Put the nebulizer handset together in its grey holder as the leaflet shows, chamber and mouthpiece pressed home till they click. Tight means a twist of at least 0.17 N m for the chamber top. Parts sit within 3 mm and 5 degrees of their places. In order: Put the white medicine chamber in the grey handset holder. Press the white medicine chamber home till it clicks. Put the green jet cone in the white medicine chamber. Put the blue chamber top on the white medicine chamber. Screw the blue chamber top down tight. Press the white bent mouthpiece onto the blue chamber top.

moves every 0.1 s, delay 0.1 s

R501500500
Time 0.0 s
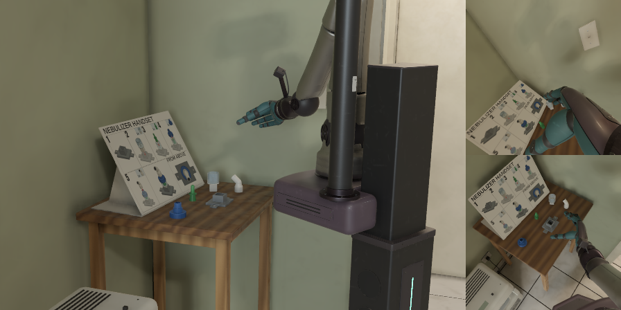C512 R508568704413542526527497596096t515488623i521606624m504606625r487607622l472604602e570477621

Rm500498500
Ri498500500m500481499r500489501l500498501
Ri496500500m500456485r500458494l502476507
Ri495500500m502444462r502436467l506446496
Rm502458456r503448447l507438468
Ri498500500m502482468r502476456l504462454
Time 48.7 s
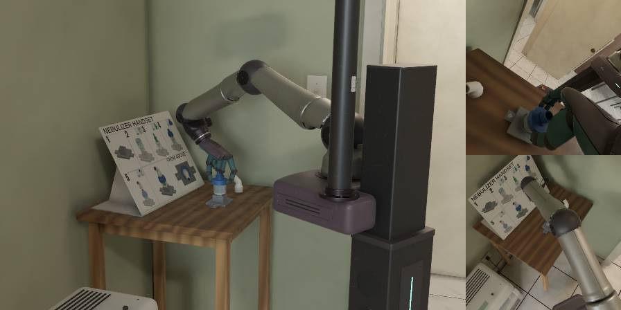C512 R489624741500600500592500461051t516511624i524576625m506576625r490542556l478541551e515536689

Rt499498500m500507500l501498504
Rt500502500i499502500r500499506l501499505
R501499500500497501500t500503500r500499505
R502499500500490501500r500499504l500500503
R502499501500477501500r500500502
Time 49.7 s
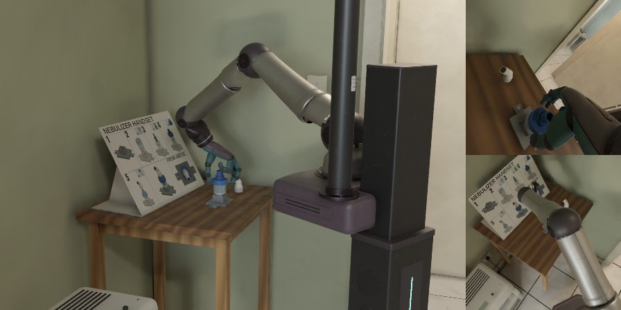C512 R489624742499600500596501527062t515508625i523585626m506585625r490540566l478539559e515524682

R500499501501434500500
R499499500500434500500e524465485
R499499499500434500500
R499499500501433500500
R499499499501438501500e524481498
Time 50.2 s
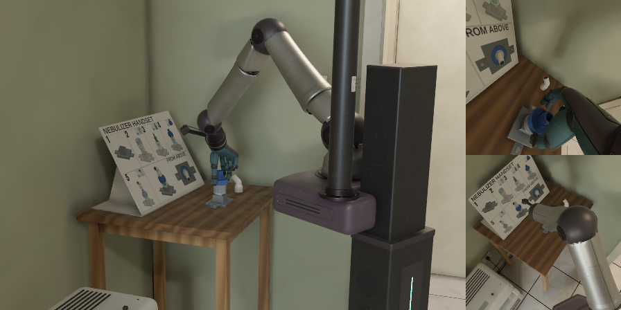C512 R489624743500600499531501595062t515508625i523585626m506585625r490540566l478539559e524507675

R500499498500449501500
R500499498500459501500
R500499499500464501500e512497505
R500499499500463500500e530500519
R501500498500458500500e549503532
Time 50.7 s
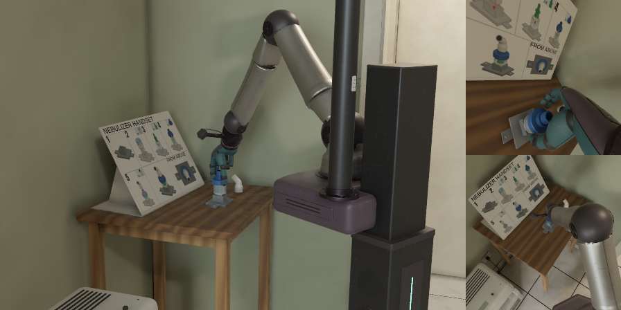C512 R488624742500600500460500592062t515508625i523585626m506585625r490540566l478539559e531502674

R501499499500453501500e549507533
R501498500500446501500
R500498499500440501500e522517525
R500499498500436501500
R501499499500434501500
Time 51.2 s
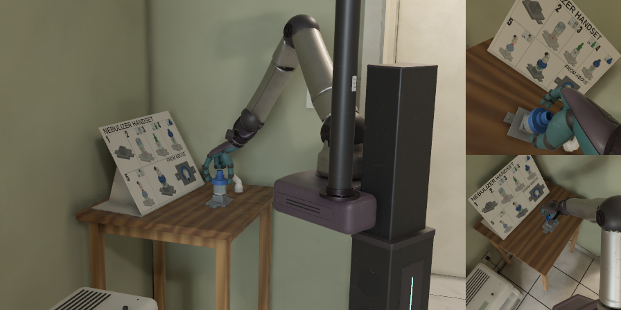C512 R487624742501600500407500537062t515508625i523585626m506585625r490540566l478539559e546505686

R502500499500434501500
R503500499500434500500
R503500499500435500500e467543517
R503500499500435500500t500504500i500496500m500495500e450546509
R501500498500436500500i500495500e442549502
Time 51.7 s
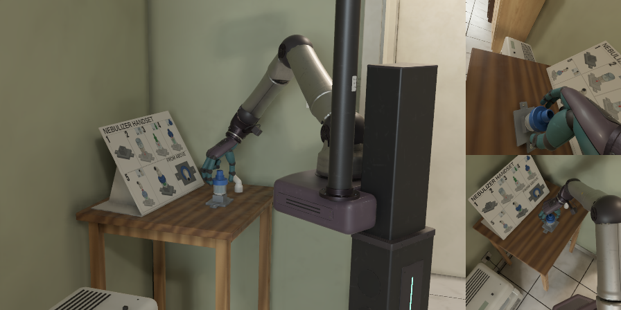C512 R489624741500600501418500443062t515508625i523585626m506585625r490540566l478539559e544519696

R499499498500439500500t500504500m500495500e447549499
R499499498500450500500t500504500i500495500m500495500
R499499499500464500500t500504500i500495500m500495500
R500499499500480500500t500504500i500495500m500495500e485519499
Rt499499500i500495500m500495500
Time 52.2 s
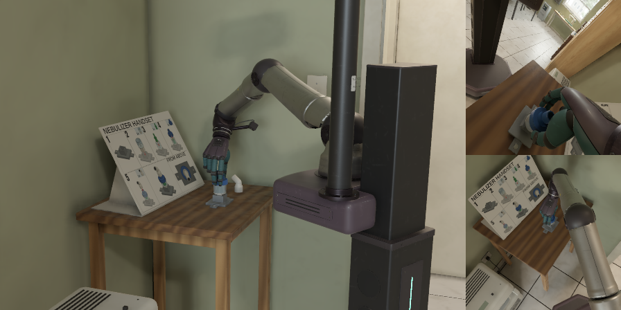C512 R489624741499600501479500402048t516514625i523577626m506577625r490540566l478539559e525535696

Ri500495500m500500499
Ri500495500m500501500
R500500500500500500500t500504500i500499500m500498500
Rt500511499i500496499m500494499r500500498l501500499
Rt501518498i499492498m500491498r500500497l501500497
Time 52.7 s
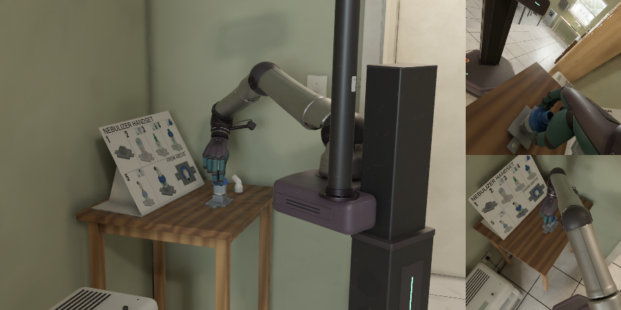C512 R489624741499600500484500401047t515513625i524574626m506575625r490540566l478539559e523538695

R501499499500501500500t501518497i499490498m500491498
R501499499500506500500t501518497i499489498m500490498r500500497
R500499499500515500500r500500497l501501498
R500499500500531500500l501501498
R500499500500545500500r500500497l500500498
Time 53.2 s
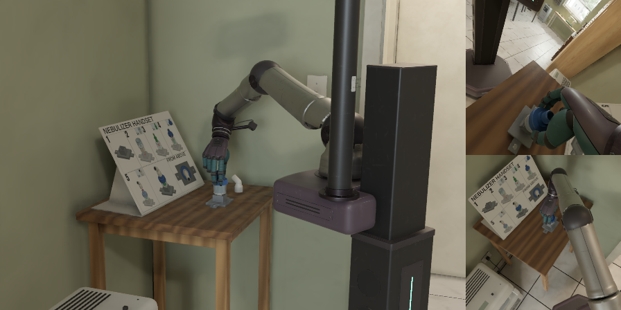C512 R488624741499600500474500404044t515515624i525573625m507574625r490540561l479540555e523537695

R499499500500557500500l500500498
R499499501501563500500r500501497l500500498e515455484
R500499501501565500500
R500499501501566501500
R500499502501566501500t500519497r500501498l500501499
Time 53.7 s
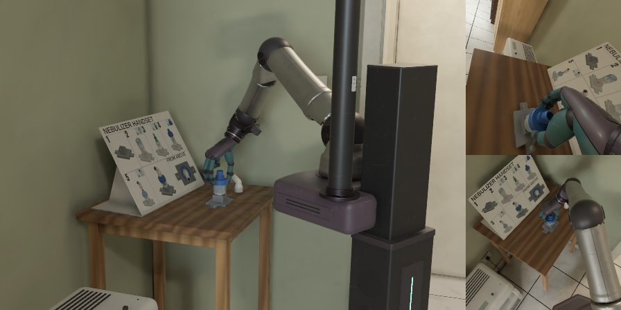C512 R488624741500600501409500458044t516514625i525573625m507574625r490541558l479540553e529520690

R501499502501566500500
R501499502501565500500
R502499502501565500500i498491498r499501499l500501499
R502499502501565500500
R503499502500566499500
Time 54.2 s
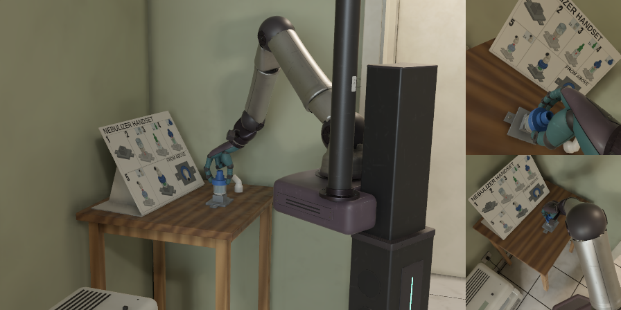C512 R487624742500600500415500553044t516514625i524572625m507573625r490542556l478541551e528506677

R503499502500566499500e488493481
R504499502501566499500e487500488
R504499501501566499500e483507493
R504500500501566499500e480514498
R504499499500566499500
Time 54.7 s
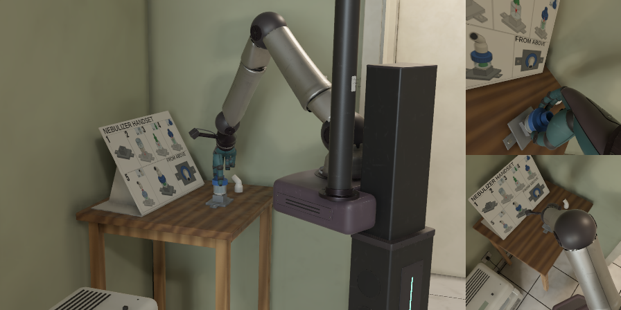C512 R488624743500600500499500600044t516514625i524572625m507573625r490542556l478542551e523503669

R504499499500566499500
R504499499500565499500
R504500498500565499500e479539518
R504500498500565500500e484543524
R504500498499566500500e490547529
